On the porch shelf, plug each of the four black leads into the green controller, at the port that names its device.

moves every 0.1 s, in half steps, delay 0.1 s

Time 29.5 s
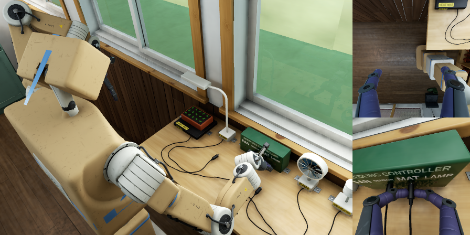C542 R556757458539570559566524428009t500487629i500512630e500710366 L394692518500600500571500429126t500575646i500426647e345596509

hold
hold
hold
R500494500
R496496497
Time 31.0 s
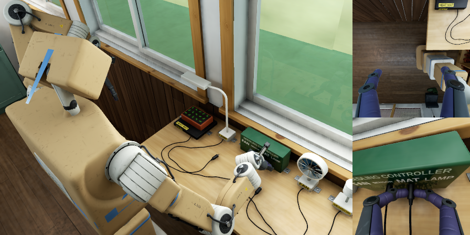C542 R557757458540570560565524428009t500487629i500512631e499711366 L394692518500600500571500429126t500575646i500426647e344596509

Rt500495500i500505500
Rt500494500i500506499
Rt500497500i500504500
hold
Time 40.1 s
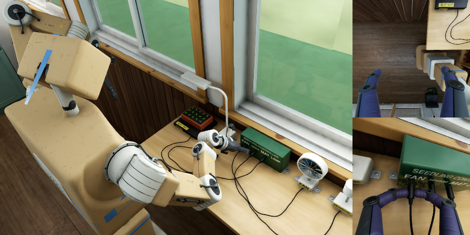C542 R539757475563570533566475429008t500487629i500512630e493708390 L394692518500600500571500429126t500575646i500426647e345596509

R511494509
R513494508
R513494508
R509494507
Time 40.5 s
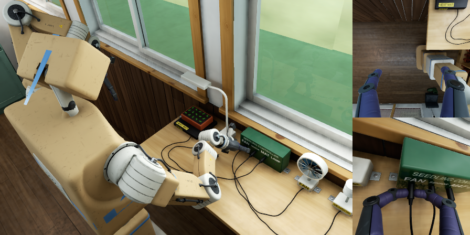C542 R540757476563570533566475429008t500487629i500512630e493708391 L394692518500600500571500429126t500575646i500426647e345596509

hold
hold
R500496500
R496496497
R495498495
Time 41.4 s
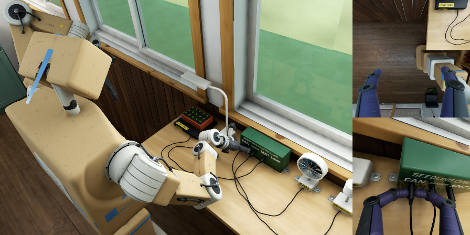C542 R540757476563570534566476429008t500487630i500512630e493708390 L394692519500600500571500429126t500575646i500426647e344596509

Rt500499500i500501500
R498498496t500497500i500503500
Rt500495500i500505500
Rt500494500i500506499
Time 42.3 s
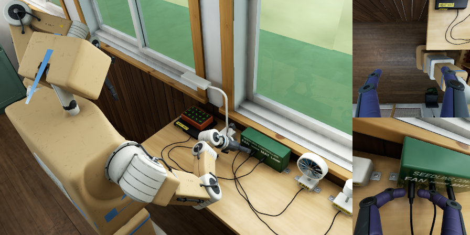C542 R539757476563570534566475429021t500481630i500519631e493708390 L394692519500600500571500429126t500575646i500426647e344596509

hold
hold
R501496496
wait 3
R489480495t500498500i500502500
R477464491
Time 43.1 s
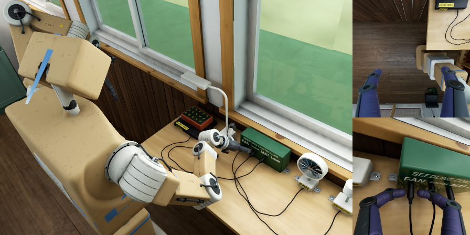C542 R540757476563570534566475429022t500481630i500519631e493708390 L394692519500600500571500429126t500575646i500426647e344596509

R452462486504502503500
R429472483509504509500e508500485
R409492481512506513500e502502488
R401506482514508514500e497504494
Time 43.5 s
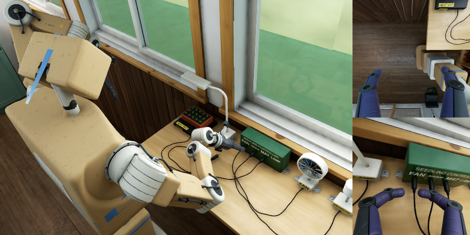C542 R528751473561571536566481427025t500479630i500521631e495708386 L394692518500600500571500429126t500575646i500426647e344596509

R399512482514508516500e494506499
R409512483512508517500e495502505
R428510485510506513500
R450506490507504509500
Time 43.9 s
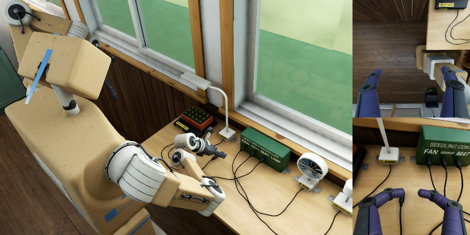C542 R508754470555574540563495422025t500479630i500521631e495709386 L394692519500600500571500429126t500575646i500426647e345596509

R471502494505504505500
R483500494
R492498497
R496496497
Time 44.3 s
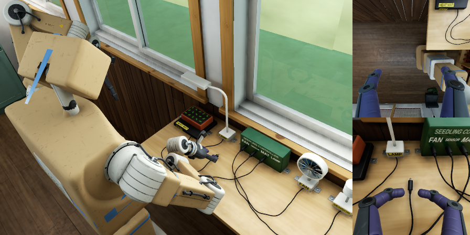C542 R503755469553574541561500421025t500479630i500521631e495708387 L394692519500600500571500429126t500575646i500426647e345596509

hold
hold
R511510507504498498500
R520526514505498493500
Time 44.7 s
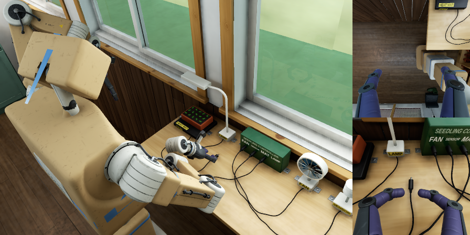C542 R503754470553574541561500421025t500479630i500521631e494709387 L394692518500600500571500429126t500575646i500426647e345596509

R522538515507500493500
R520540514507500493500
R513536508
R506526501
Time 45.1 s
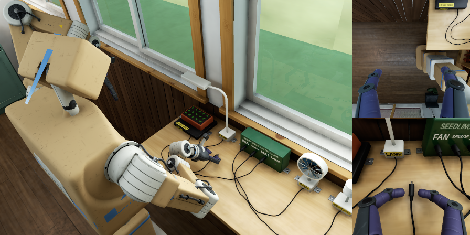C542 R507763473556570544562500421025t500479630i500521631e488713386 L394692519500600500571500429126t500575646i500426647e345596509

R502514498
R500508496
hold
hold
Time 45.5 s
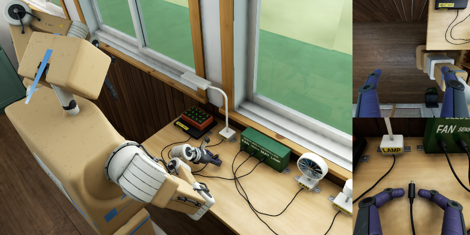C542 R508766474556570544562500421025t500479630i500521630e487714385 L394692518500600500571500429126t500575646i500426647e345596509

Rt500506500i500495500
hold
R501500496
Rt500502500i500495500
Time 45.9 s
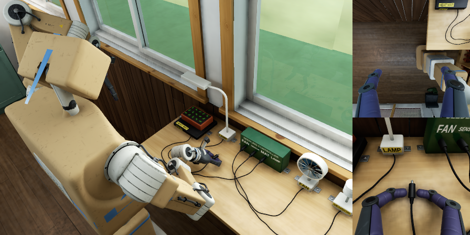C542 R508766474556570545562500421016t500485629i500517630e487714385 L394692519500600500571500429126t500575646i500426647e345596509

Rt500502501
Ri500496501
Rt500503501i500500501
Rt500503497i500492495
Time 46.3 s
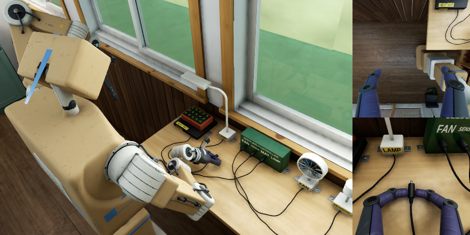C542 R508766474556570545562500422011t500486630i500514631e487714385 L394692518500600500571500429126t500575646i500426647e345596509

Rt500509493i500483489
Rt500513490i500476483
Rt500513492i500478486
Rt500514491i500477485
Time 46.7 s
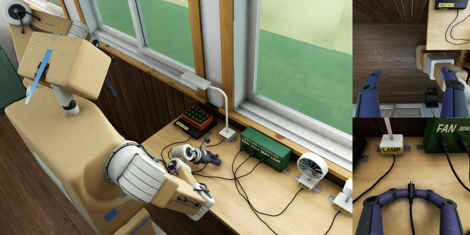C542 R508766474556570545562500421009t500487629i500512629e487714385 L394692519500600500571500429126t500575646i500426647e345596509

hold
R500498498
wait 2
R502480500
R508460499
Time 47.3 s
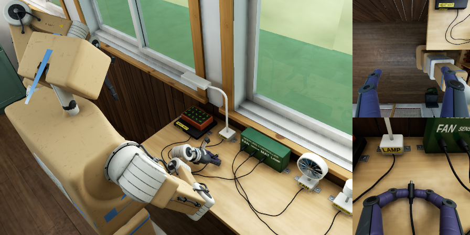C542 R508766474556570544562500421008t500487629i500512630e487713385 L394692518500600500571500429126t500575646i500426647e345596509

R527448487502498502500t500513492i500479486
R546452468504498503500t500509495i500484491e536496451
R564466448509498507500t500507496i500488493e526506420
R572484435509496509500t500508495i500486491e502518401
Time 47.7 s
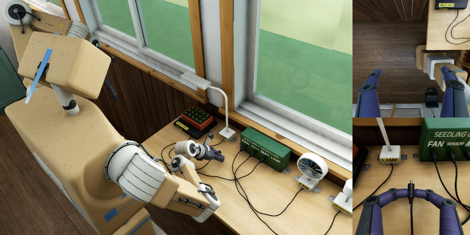C542 R515756470554570547563503422008t500487629i500512630e494713376 L394692519500600500571500429126t500575646i500426647e345596509

R578494428511496509500t500510494i500483489e483520399
R580494428511496507500t500508495i500486491e477514410
R581494425511496507500t500507496i500488493e478506424
R581496425511496507500t500506497i500489494e490498437
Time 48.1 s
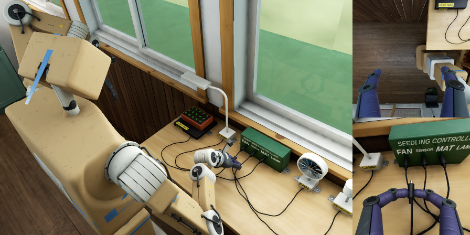C542 R531755456549570553564512424008t500487629i500512630e490716356 L394692518500600500571500429126t500575646i500426647e344596509

R577498426509496509500e506490451
R576498430509496509500t500507496i500488493e521484459
R570500445509496509500t500509495i500486491
R564502464507496507500t500506497i500489494
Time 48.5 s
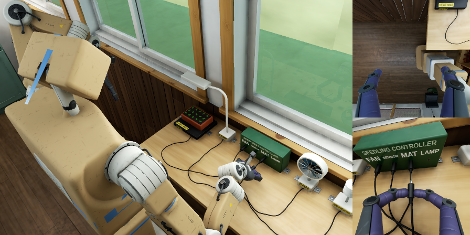C542 R547755442544568559565521427008t500487629i500512630e493713347 L394692518500600500571500429126t500575646i500426647e345596509

R552506494
R542508517
R527506525t500507496i500488493
R516502518t500509495i500486491
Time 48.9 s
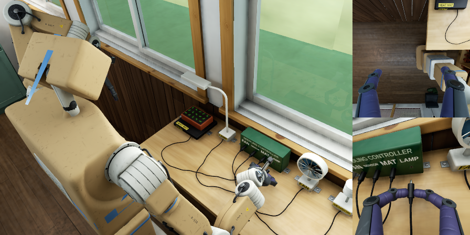C542 R558757442541568561566524429009t500487629i500512630e498711352 L395692518500600500571500429126t500575646i500426647e345596509

R509498507t500508496i500487492
Rt500506497i500489494
R500496500
hold
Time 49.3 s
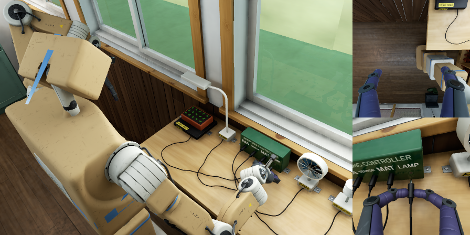C542 R560758444541568561566524428009t500487629i500512630e498711354 L394692518500600500571500429126t500575646i500426647e344596509

hold
hold
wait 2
R496498499
hold
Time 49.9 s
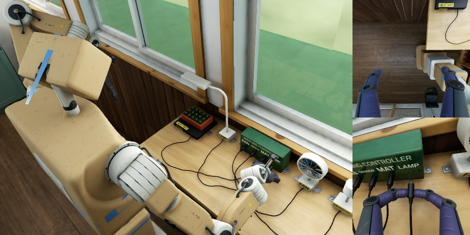C542 R560758444541568561566524428009t500487629i500512630e498711354 L394692518500600500571500429126t500575646i500426647e344596509

hold
hold
R505496505
R511494511
R512494513
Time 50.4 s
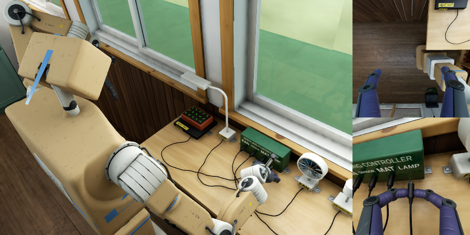C542 R561757445541568561566524428009t500487629i500512630e499711356 L394692518500600500571500429126t500575646i500426647e344596509

R509496511
R509496507
R507496505
R504496503
